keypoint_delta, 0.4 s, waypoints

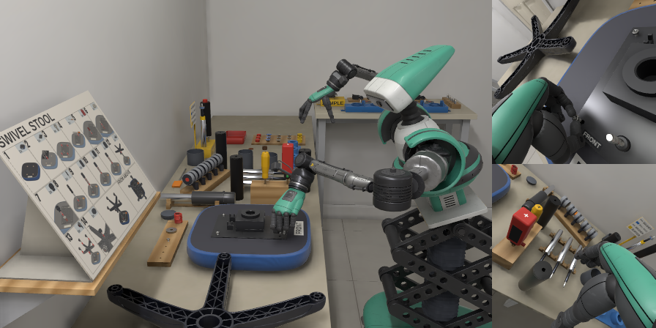R 268 493 1967, 0 100 0, -100 0 10, 96, tips 15 -12 123, 21 106 124, 4 106 125, -13 107 122, -28 104 102. L 93 700 1415, -5 100 0, 59 3 81, 1, tips 18 -34 106, 19 -56 107, 6 -44 69, -10 -41 62, -21 -40 56. Base. Camera 777, -1 32 95, 100 2 0

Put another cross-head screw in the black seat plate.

L502503501494499494499499501t500500500i500501500m500500500r500500500l500500500 B500500500
